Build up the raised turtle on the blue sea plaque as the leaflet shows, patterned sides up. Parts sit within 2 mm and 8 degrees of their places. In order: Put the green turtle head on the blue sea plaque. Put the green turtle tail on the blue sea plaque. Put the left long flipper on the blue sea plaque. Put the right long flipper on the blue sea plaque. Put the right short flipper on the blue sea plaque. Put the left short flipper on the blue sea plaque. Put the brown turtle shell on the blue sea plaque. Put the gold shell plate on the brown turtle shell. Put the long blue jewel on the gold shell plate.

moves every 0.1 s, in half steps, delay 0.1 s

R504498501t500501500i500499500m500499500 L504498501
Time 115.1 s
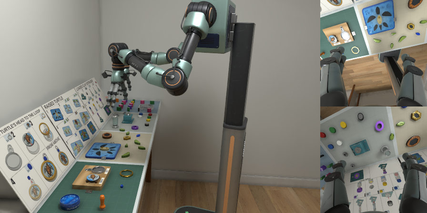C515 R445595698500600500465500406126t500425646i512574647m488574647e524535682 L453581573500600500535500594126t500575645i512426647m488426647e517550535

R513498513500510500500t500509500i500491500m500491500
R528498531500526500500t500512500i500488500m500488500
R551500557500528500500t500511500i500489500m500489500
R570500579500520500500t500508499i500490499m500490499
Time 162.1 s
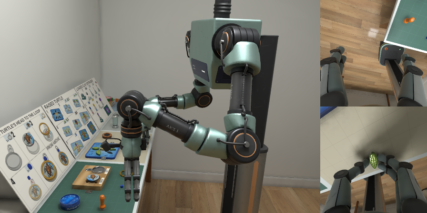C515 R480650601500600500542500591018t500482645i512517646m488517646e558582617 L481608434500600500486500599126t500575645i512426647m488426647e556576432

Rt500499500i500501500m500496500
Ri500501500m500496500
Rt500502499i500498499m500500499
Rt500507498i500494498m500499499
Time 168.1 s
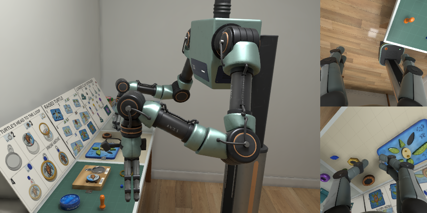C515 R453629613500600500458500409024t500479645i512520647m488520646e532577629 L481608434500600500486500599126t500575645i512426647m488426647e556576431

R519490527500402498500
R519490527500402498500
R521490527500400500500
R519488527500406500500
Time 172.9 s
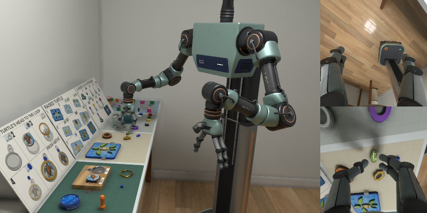C515 R455641656500600500599500486024t500479645i512520647m488520646e521569698 L547608483500600500448500585126t500575645i512426647m488426647e617576510

hold
hold
hold
R502512500500502500500
R502526500
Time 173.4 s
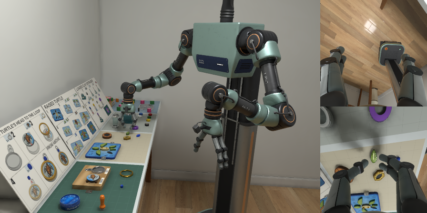C515 R455641656500600500599500486024t500479645i512520647m488520646e521569698 L547608483500600500448500585126t500575645i512426647m488426647e617576510

R502532500
R502532500
R502524500
R502512500
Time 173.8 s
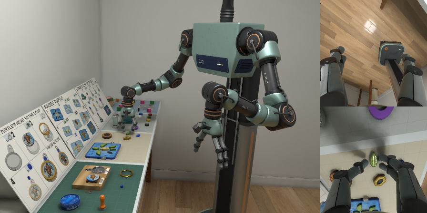C515 R455649655500600500599500485024t500479645i512520647m488520646e523573693 L547608483500600500448500585126t500575645i512426647m488426647e617576510

hold
hold
hold
Rt500504500i500495500m500495500
hold
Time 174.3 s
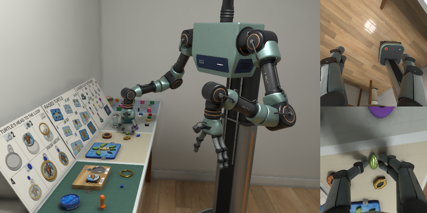C515 R455650655500600500599500485022t500480645i512519647m488519646e523573693 L547608483500600500448500585126t500575645i512426647m488426647e617576510

Rt500504500i500495500
Rt500504500i500495500m500495500
Rt500499500i500495500m500499500
Rt500501500i500499500
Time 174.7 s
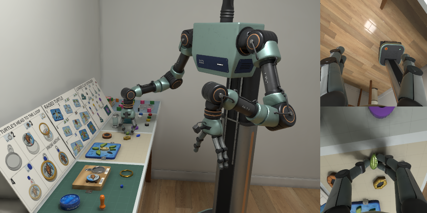C515 R455650655500600500599500485015t500483646i512514647m488515647e523573693 L547608483500600500448500585126t500575645i512426647m488426647e617576510

Rt500504499i500498499m500497499
Rt500509497i500496498m500495498
R502492502t500508497
R502482500i500495498m500494498
R501462496500510502500
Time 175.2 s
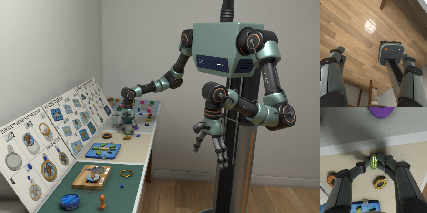C515 R455649656500600500599500485013t500484645i512514647m488515647e523573693 L547608483500600500448500585126t500575645i512426647m488426647e617576510

R501440488500526502500
R495436460500546500500
R487448421500568498500
R482464391500584500500
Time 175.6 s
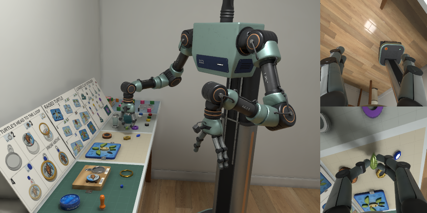C515 R454638650499600500592501460013t500484645i512514647m488515647e520574690 L547608483500600500448500585126t500575645i512426647m488426647e617576510

R480482381500588500500t500508497i500494498m500493498
R482494381500588500500t500509497i500493498
R480496379500588500500m500492497
R482496381500586502500
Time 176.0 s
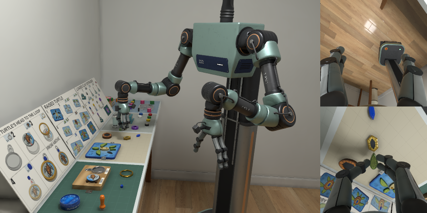C515 R450635627500600500556500417013t500484645i512513647m488515647e518582668 L547608483500600500448500585126t500575645i512426647m488426647e617576510

R481498385500586502500
R481500385500586502500
R479504383500588502500
R482516391500582502500
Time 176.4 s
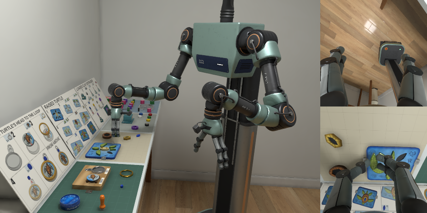C515 R444635598500600501485501401013t500484645i512513647m488514646e512579635 L547608483500600500448500585126t500575645i512426647m488426647e617576510

R485528411498572502500
R491536439498560502500
R496538472498542502500
R499530496500524502500
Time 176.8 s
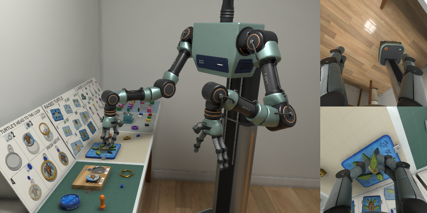C515 R441642581500600501440501420013t500484645i512513647m488514646e507573624 L547608483500600500448500585126t500575645i512426647m488426647e617576510

R502516502
R502504502498502500500
hold
R500498502
